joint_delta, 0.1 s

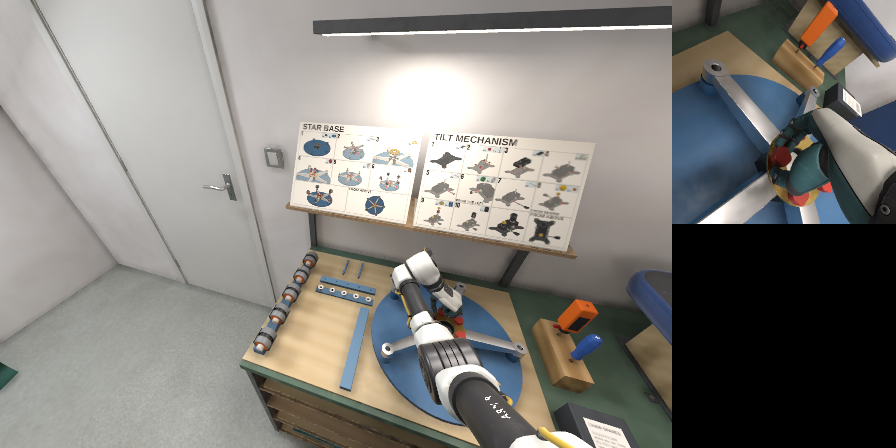R joints 37 15 44 -22 -95 111, 470 -479 111, 0 1 -100, -51 -86 -1, 26, tips 14 26 124, 24 67 125, 6 66 124, -10 43 56, -22 42 51. Torso joints 437. Base. Head -13 35. Camera 80 -23 817, 79 -18 -58, -22 -98 0

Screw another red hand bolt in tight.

R395512662500562323501t500500500i500499500m500503500r500500500l501499500 B500500500
